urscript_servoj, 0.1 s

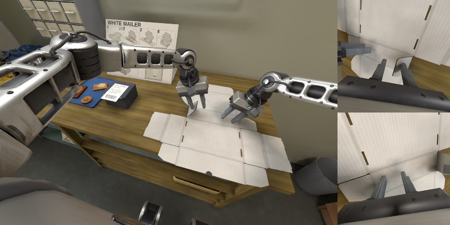R joints 86 30 -108 72 -69 59 -148, 531 -122 23, -1 33 -94, -3 94 33, 40. L joints 87 20 -101 72 -75 61 -131, 526 18 65, 1 -37 -93, -3 93 -37, 40. Torso joints 383. Base. Head 17 48. Camera 114 23 455, 64 19 -74, 29 -96 0
servoj([1.5069, 0.5285, -1.8783, 1.2511, -1.2111, 1.0276, -2.5823]) # right
rq_move(162) # right
servoj([1.5178, 0.3466, -1.7589, 1.2543, -1.3027, 1.0662, -2.2882]) # left
rq_move(162) # left
set_torso([0.383])
set_base([0.000, 0.000, 0.0000])
set_head([0.2950, 0.8382])

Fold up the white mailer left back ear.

servoj([1.4922, 0.5267, -1.8785, 1.2430, -1.2066, 1.0227, -2.5956]) # right
servoj([1.4203, 0.3302, -1.7009, 1.1962, -1.2675, 0.9701, -2.3791]) # left
set_base([0.000, 0.000, 0.0001])
